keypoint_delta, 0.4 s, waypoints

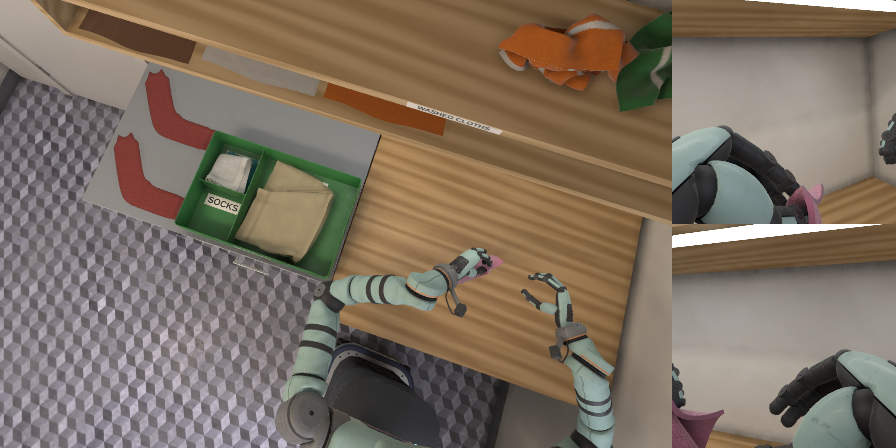R 468 956 49, -63 58 52, 39 -34 86, 26, tips 12 20 104, 18 59 105, 3 58 105. L 366 960 96, 74 66 -8, -39 34 -85, 3, tips 12 -31 105, 18 -48 105, 3 -46 105. Base. Camera 2073, 0 98 21, 100 0 0

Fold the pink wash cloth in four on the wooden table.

R500500500497502497501499504t500500500i500500500m500500500 L499500500502499504499502496t501498499i500501500m500500500 B414530499
